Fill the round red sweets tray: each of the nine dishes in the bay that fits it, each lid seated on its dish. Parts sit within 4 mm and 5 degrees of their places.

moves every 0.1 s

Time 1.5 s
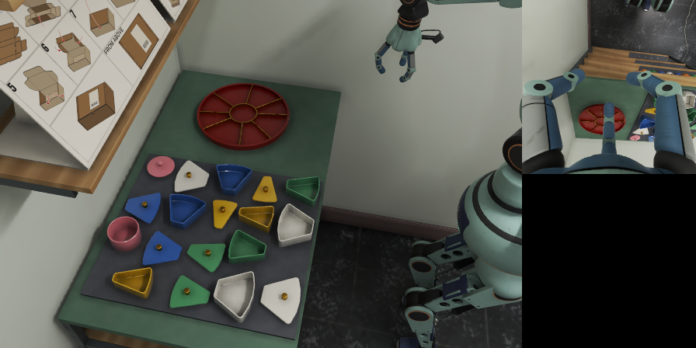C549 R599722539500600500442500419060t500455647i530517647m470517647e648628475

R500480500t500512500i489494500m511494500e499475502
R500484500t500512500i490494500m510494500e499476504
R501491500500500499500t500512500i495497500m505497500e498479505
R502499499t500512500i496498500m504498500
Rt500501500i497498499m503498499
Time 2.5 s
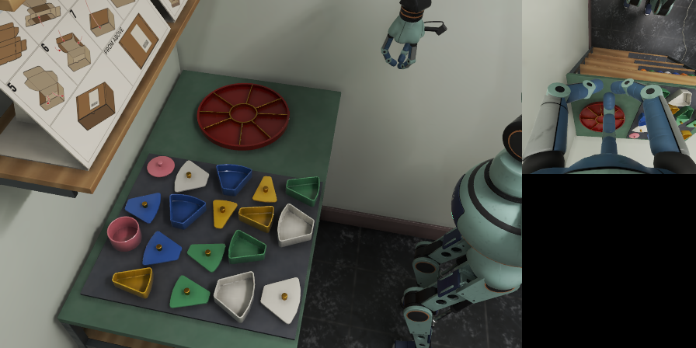C549 R599717538500600500442500419006t500484643i508504641m492504641e647617476

Rt500499501i501501501m499501501 B506508501
Rt500495503i511506505m489506505 B509513502
B513518503
B516522503
Rt500499501 B518525504
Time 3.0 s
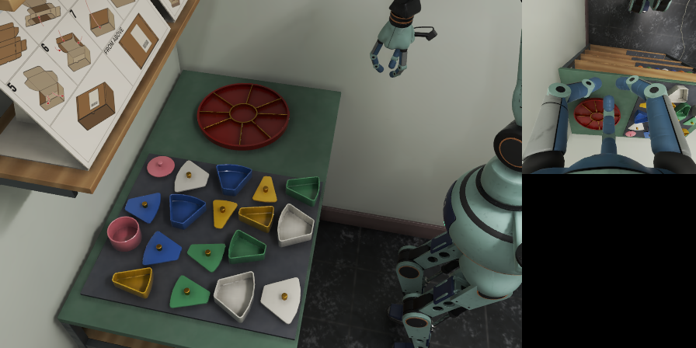C549 R591717532500600500442500418025t500479646i518510646m482510646e639617470

B520528505
Ri500501500m500501500 B522531505
B524534505
B525535505
B527537506
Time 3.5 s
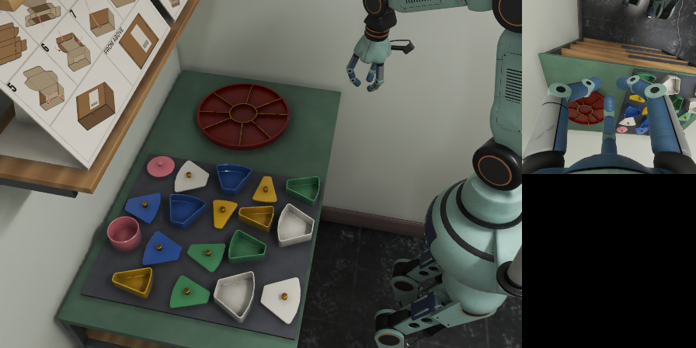C549 R571717516500600500444500417027t500478647i518511646m482511646e623617456

B527537506
B527538506
B527537506
B526535506
B525534505
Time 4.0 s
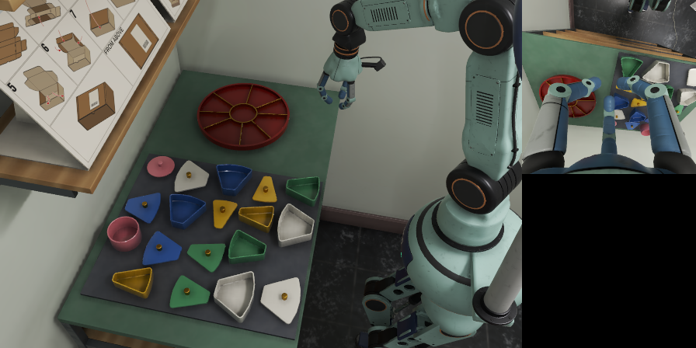C549 R550717498500600500446500416027t500478647i518511646m482511646e603617440

B523532505
B521530505
B518526504
B516523503
B513518503
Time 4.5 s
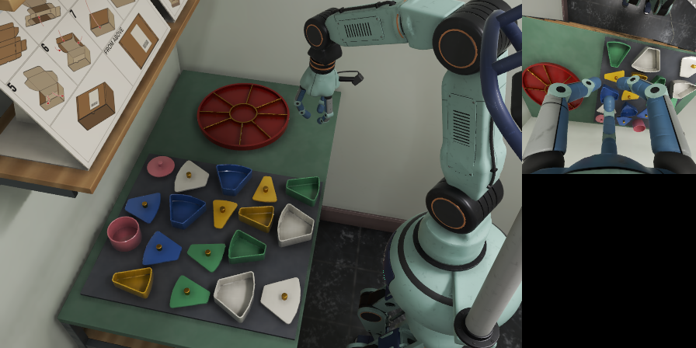C549 R536717485501600500447500415027t500478647i518511646m482511646e589617427

B511514503
B507509502
B503505500
hold
hold
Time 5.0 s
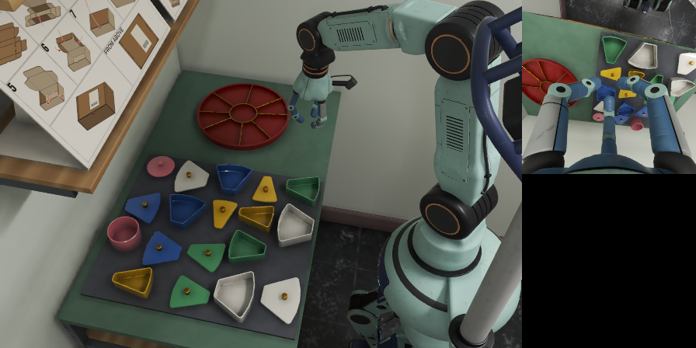C549 R533717482500600500448500415027t500478647i518511646m482511646e585617423

hold
hold
hold
hold
R498501499
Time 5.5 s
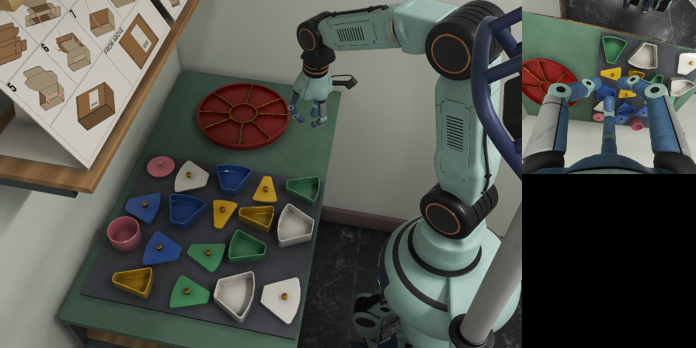C549 R533717482500600500448500415027t500478647i518511646m482511646e585617423

R489505495500497501500
R477511490500494501500
R462518484500491502500
R451523479500487503500
R445526476500485504500
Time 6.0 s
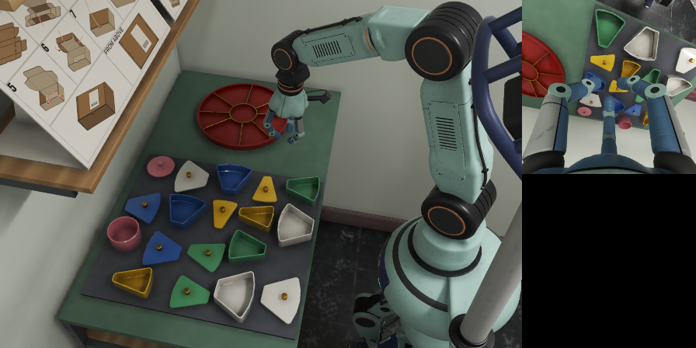C549 R515725474498600500462499407027t500478647i518511646m482511646e577620426

R444526475500484504500
R443526474500484505500
R443526474500484505500
R443525475501484505500
R442525474501483505500
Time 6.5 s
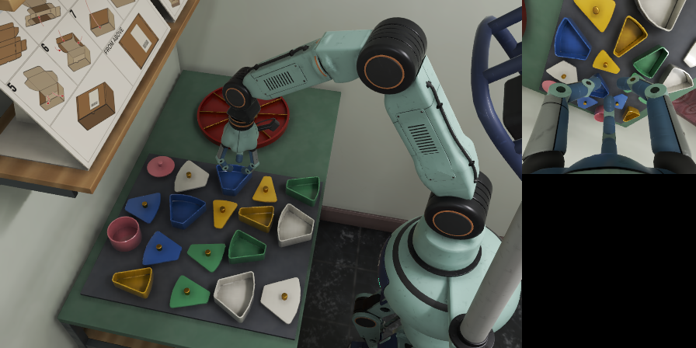C549 R484739460491600499492498400027t500478647i518511646m482511646e558629429

R443524474501484505500
R442525474501484506500
R442523475501484506500
R441522475502484505500
R441522474503483505500
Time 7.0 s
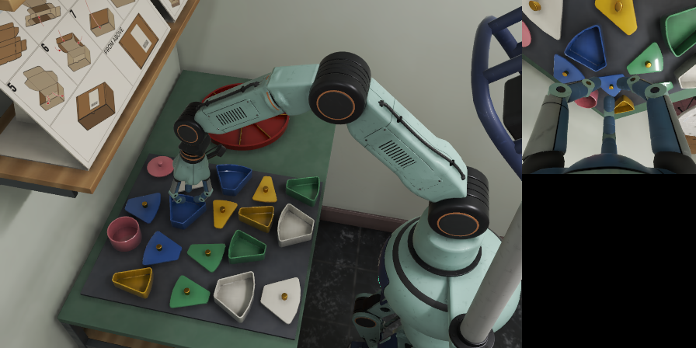C549 R452752445485599498522501403027t500478647i518511646m482511646e537646427

R442520474502483506500
R442519474502484506500
R443520475503485505500
R447522477503485505500
R454523480502487505500
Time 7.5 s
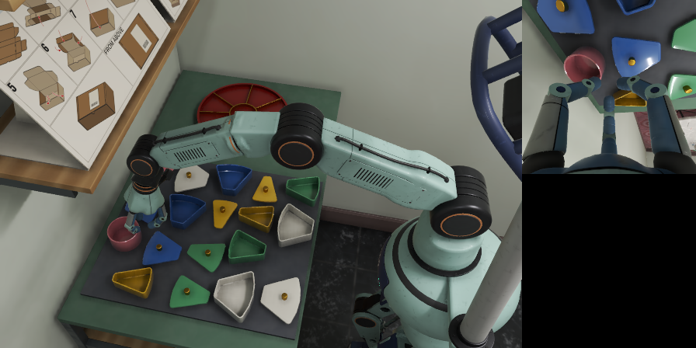C549 R423763432478598496549508413027t500478647i518511646m482511646e519672422

R467522486502492504500
R481519492501496503500
R491511498
R497504500
hold
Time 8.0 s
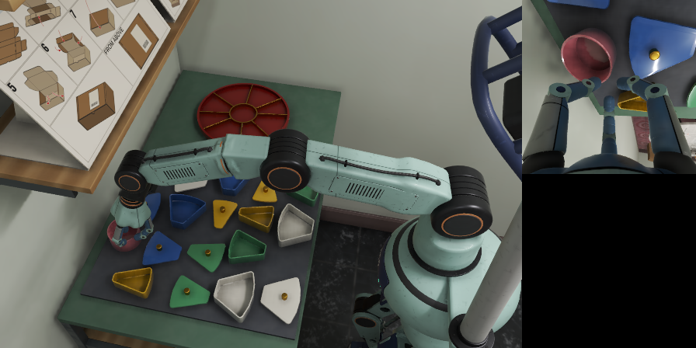C549 R415770428476597496553510416027t500478647i518511646m482511646e514688420

hold
R498507503
R497514506
R498517505
R499516502
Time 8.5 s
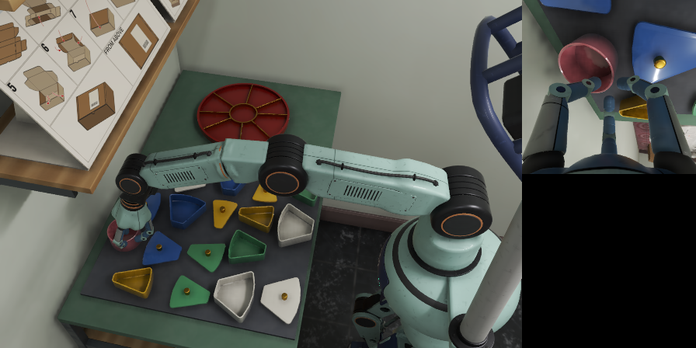C549 R414775430476597496553510416027t500478647i518511646m482511646e513692421

R500515500
R499512500
hold
R500502501
hold
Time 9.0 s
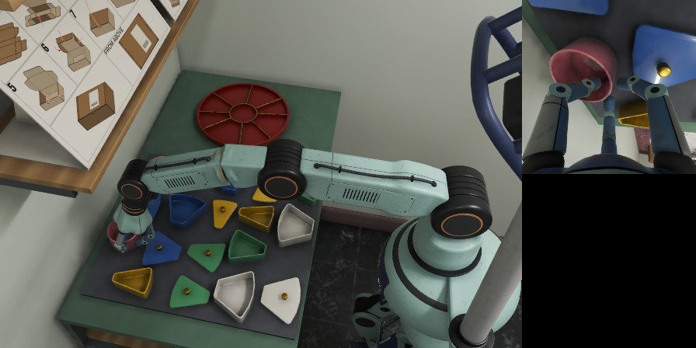C549 R414780430475597496553510416027t500478647i518511646m482511646e513696421

R500500500
Rt500510500i494496501m506496501
Rt500518493i488493495m512493495
Rt500520492i488492494m512492494
Rt500520490i487492493m513492493
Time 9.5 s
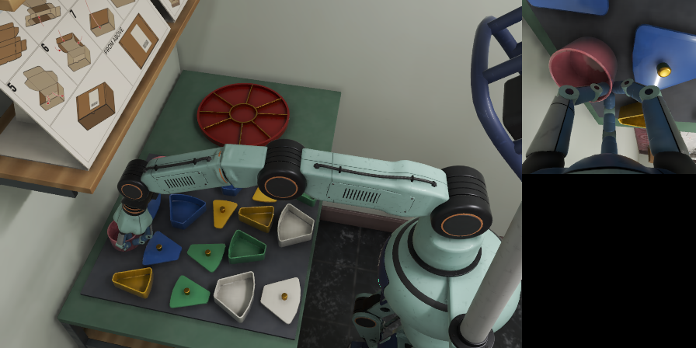C549 R414780430475597496553510416004t500493643i509507644m490506644e513696421

Rt500517491i488492493m512492492
Ri489490491m512491491
Rm511490491
Ri492489492m510489492
Ri493489493m509490493
Rm508490493
hold
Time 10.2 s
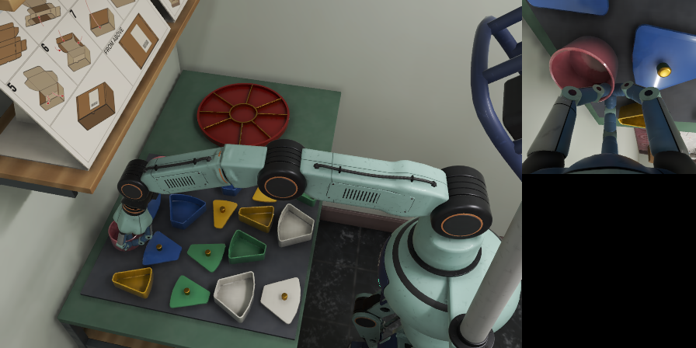C549 R414780430476597496553510416001t500495643i507508643m492507643e513696421

hold
R501487501
R503474505
R512470520500502500500
R522474536500505500500
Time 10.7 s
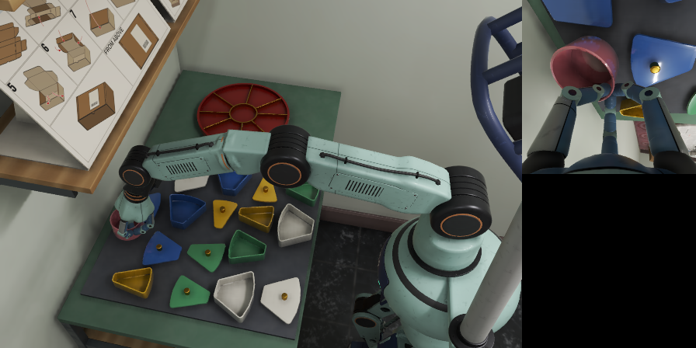C549 R418770436475597497551510415002t500495643i506508643m492507643e515687423

R528482548499508500500
R531491553499509500500
R533496556499509499500
R533496556499509499500
R533497556499509499500
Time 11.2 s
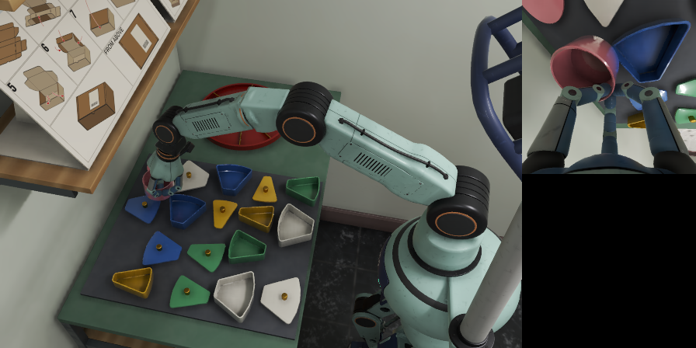C549 R435766465475597498537508407002t500495643i506508643m492507643e524670437

R533497557500509500500
R534499557500509500500
R533499556499509499500
R533500557499509499500
R533501556500509499500
